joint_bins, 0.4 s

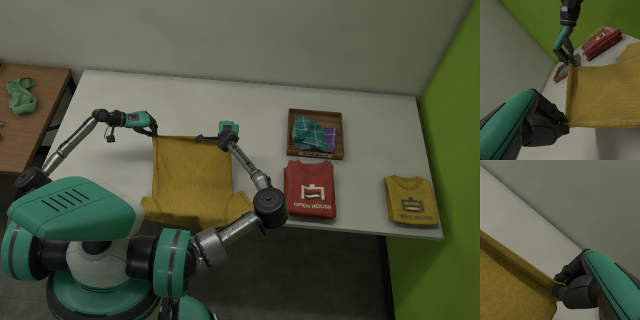R joints 114 57 -116 95 64 -38 49, 643 -258 945, 18 4 -98, 98 10 19, 0, tips 15 43 124, 22 53 127, 2 47 125, -13 47 122, -28 49 109. L joints 71 28 -55 69 101 -55 -51, 636 25 940, 15 -34 -93, -28 88 -37, 0, tips 18 -45 125, 22 -57 127, 5 -46 125, -13 -47 121, -27 -49 109. Torso joints 229. Base. Camera -360 -400 2262, 57 4 -82, 11 -99 2

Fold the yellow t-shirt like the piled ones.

109 112 130 109 107 139 145 0 128 128 128 128 128 128 128 128 128 128 128 128 128 128 128 127 113 129 94 129 126 111 1 128 128 128 128 128 128 128 128 128 128 128 128 128 128 128 128 128 128 128
